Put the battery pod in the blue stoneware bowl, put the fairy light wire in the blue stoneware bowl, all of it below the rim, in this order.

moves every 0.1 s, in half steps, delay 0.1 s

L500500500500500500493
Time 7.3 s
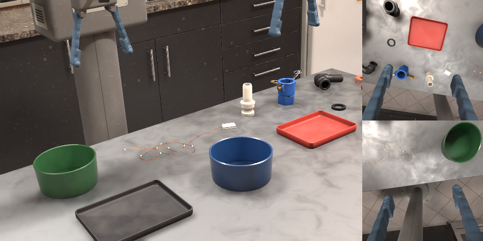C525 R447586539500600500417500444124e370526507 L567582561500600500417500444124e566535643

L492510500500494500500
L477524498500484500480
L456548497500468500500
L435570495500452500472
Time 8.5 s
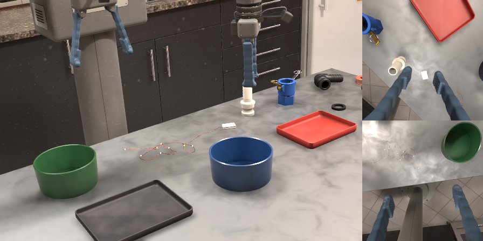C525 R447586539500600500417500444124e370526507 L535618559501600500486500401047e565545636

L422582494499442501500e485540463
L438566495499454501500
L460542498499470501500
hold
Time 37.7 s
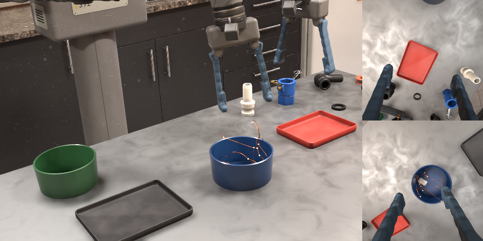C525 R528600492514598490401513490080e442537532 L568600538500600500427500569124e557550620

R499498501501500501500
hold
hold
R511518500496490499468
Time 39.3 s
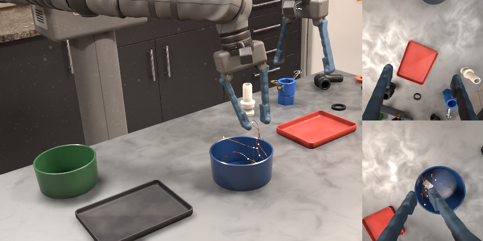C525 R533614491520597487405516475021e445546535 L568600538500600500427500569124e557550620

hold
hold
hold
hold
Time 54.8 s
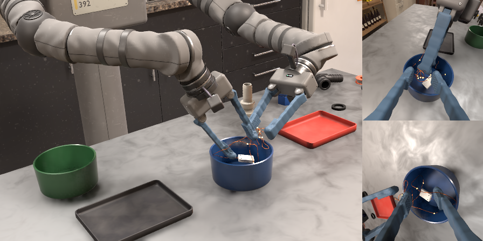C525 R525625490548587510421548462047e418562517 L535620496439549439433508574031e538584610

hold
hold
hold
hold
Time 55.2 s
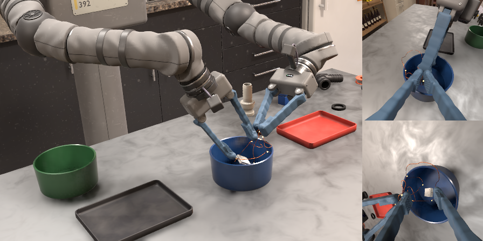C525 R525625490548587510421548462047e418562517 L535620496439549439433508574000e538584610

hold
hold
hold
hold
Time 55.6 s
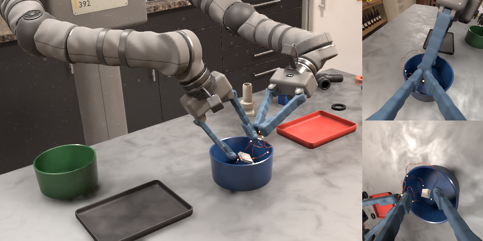C525 R525625490548587510421548462047e418562517 L535620496439550439433508574000e538584610

hold
hold
hold
R494494500
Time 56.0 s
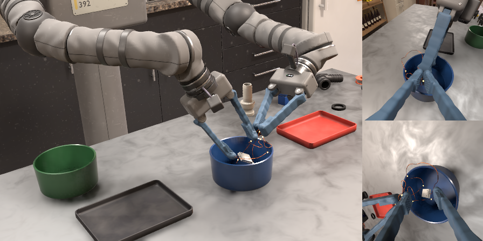C525 R525625490548587510421548462047e418562517 L535620496439550439433508574000e538584610

R489490500
R483486500
R480486500
R480486500
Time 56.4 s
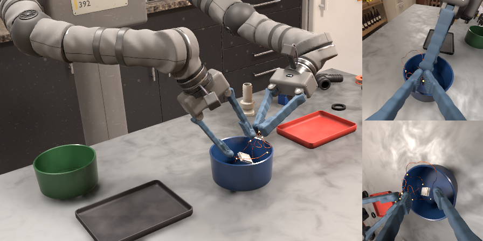C525 R523624490548587510421548462047e415562516 L535620496438549439433508574000e538584610

R480484500
R480484500
R482486499
R487490499
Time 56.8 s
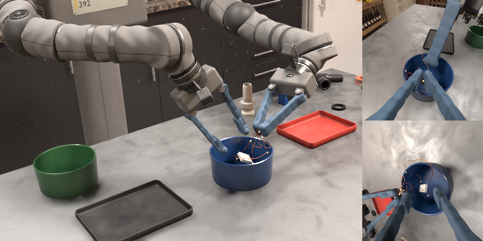C525 R520621490548587510421548462047e411561514 L535620496438549439433508574000e538584610

hold
hold
hold
R489482497
R477462492500500500504
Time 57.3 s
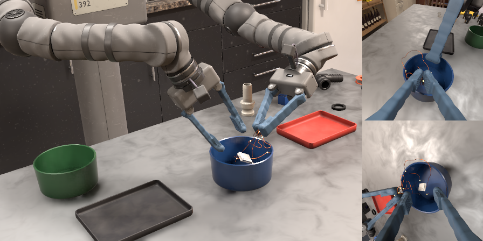C525 R519620490548587510421548462047e410560513 L535620496439549439433508574000e538584610

R456434482
R439418474500500500522
R420410459500500497500
R407414449503502494538
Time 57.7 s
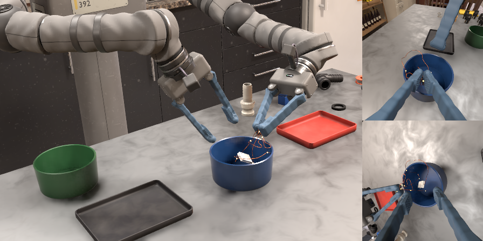C525 R512610487548587510421548462058e401554509 L535620496438549439433508574000e538584610

R399420438504502493500
R396426435504504493516
R398430435504504493500
R404438441503504494508
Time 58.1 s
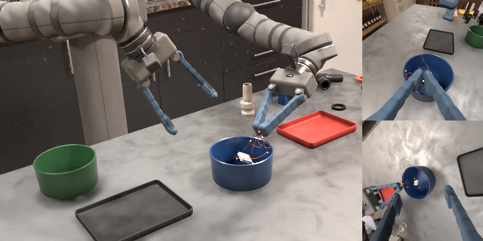C525 R496597477552585510422551464103e385549506 L535620496439549439433508574000e538584610

R423450450504502496500
R443460464503502497500
R466476478
hold
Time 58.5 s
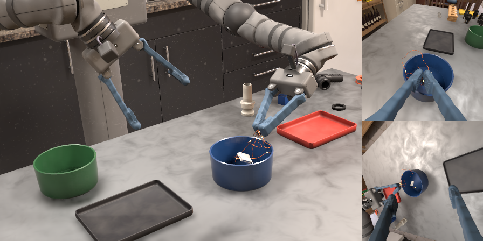C525 R484589470554583510423554467110e377546505 L535620496438549439433508574000e538584610

R493498496500500500500
R499500499
hold
hold
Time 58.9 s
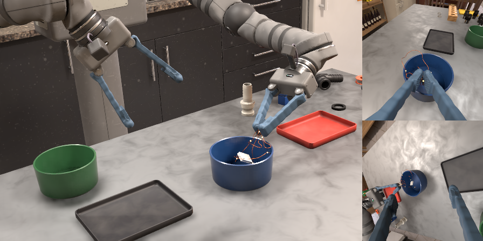C525 R482588469554583510423554467110e377546505 L535620496439550439433508574000e538584610

hold
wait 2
L494500503513498490500
L489498506525498483500
L483494509536498474500
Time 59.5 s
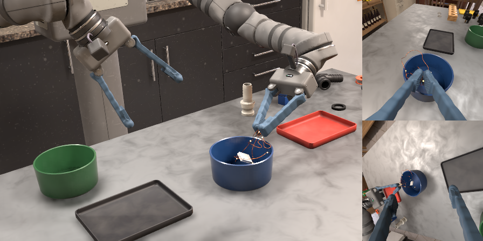C525 R482588469554583510423554467110e377546505 L535620496440553440433508574000e539583611

L482494510539498471500
L483494512539498471500
L483494512539496471500
L483494512541496472500
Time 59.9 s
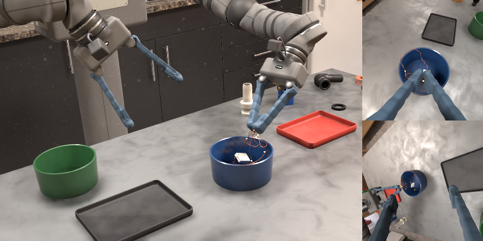C525 R482588469554583510423554467110e377546505 L532620497450573452433502574000e540576608

L483494512542496471500e485436452
L485496510542496471500
L487498507540496470500
L487502502533496468500
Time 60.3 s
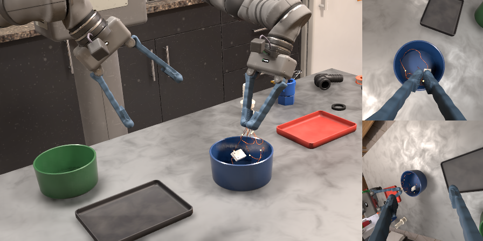C525 R482588469554583510423554467110e377546505 L529619499464588470431496572000e537566600

L489508495526496467500
L491520483518496464500
L494532472511496460500
L495538465508496457500
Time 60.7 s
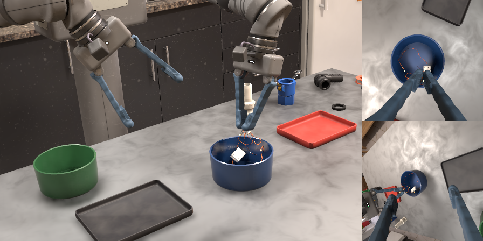C525 R482588469554583510423554467110e377546505 L527621498482597483429499570000e529561591

L495540462505496457500
L497538463504496459500
L497534466502496463500
L500522477502496474500
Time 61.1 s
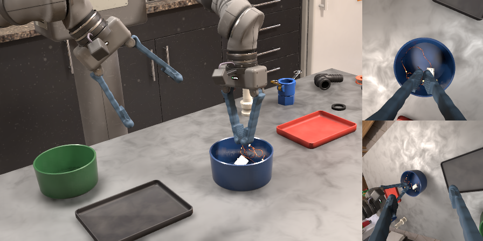C525 R482588469554583510423554467110e377546505 L527627492504599486428513569000e516559584

L501514487501498484500
hold
hold
hold
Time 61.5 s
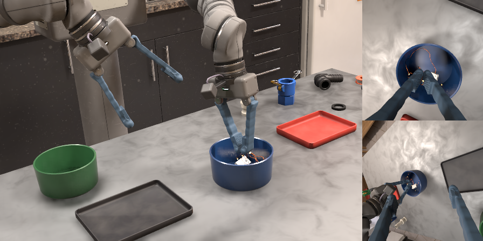C525 R482588469554583510423554467110e377546505 L527629490513598487429519568000e511559581

hold
hold
hold
L494510494499508499500
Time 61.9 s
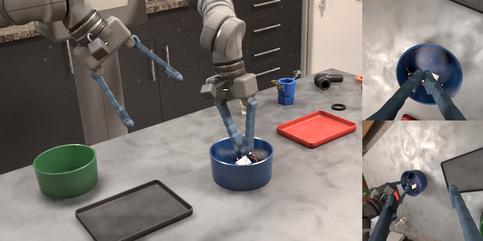C525 R482588469554583510423554467110e377546505 L527629490513598487429519568000e511559581

L490520487496518496500
L486530483496524493500
L486534480494528492500
L486534480494528492500
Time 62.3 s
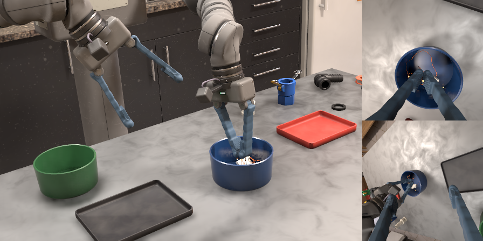C525 R482588469554583510423554467110e377546505 L525632488514598484436521574000e510561581

L486532480494528492500
L484532482493528493500
L486528483494526494500
L490520487496518496500
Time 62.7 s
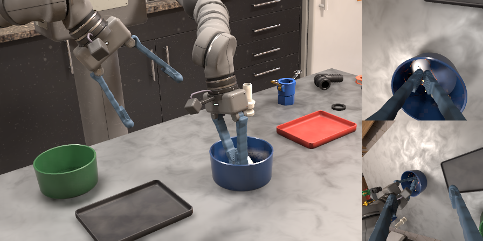C525 R482588469554583510423554467110e377546505 L522637485516596479450526582000e509564582

hold
hold
hold
hold
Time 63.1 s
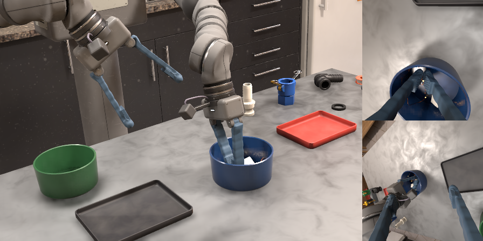C525 R482588469554583510423554467110e377546505 L522639484516596477455528585000e509565582

L500502500500500500517
hold
hold
hold
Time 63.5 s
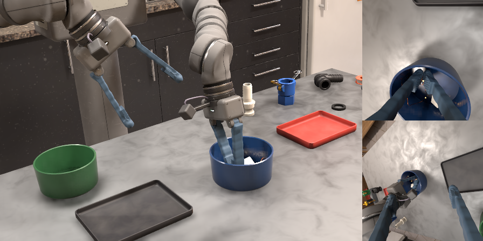C525 R482588469554583510423554467110e377546505 L521639484516596477455528585010e509565582

hold
hold
L499492501
L497476506
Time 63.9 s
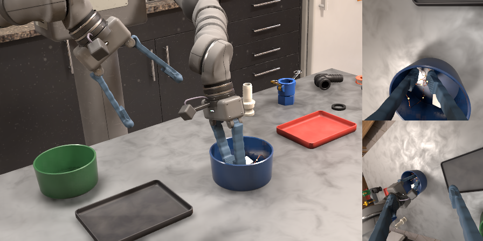C525 R482588469554583510423554467110e377546505 L521639484516596477455528585017e509565582

L496462510
L496452513e546484516
L493450513
L493452513
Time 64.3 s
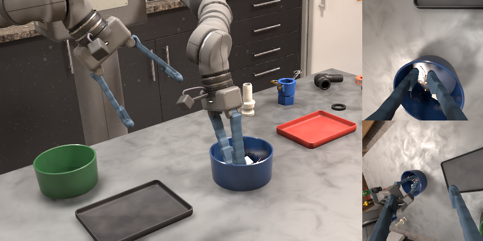C525 R482588469554583510423554467110e377546505 L521633485516596476455529584017e515563584

L495460511
hold
L499490504
hold
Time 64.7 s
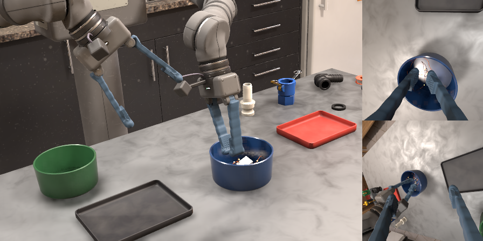C525 R482588469554583510423554467110e377546505 L520628487516596476455528584017e519562585

hold
hold
L499480504
L500456508501500501530
L503424517506498506500
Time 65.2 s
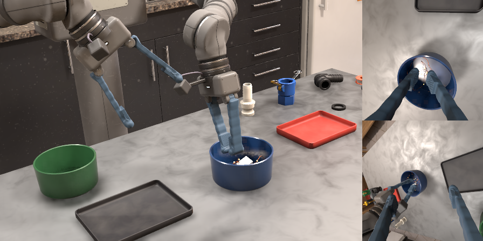C525 R482588469554583510423554467110e377546505 L520625487516596477455528585017e520561586

L506400525514496511540
L509388531524494518540
L511388535529494522540
L509404531527494521540
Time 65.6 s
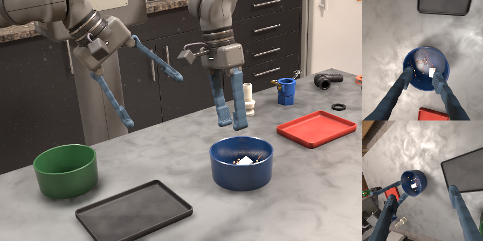C525 R482588469554583510423554467110e377546505 L521608492508599487451516585061e519551584

L506426525520496517540
L502456516513498510534
hold
L500494503
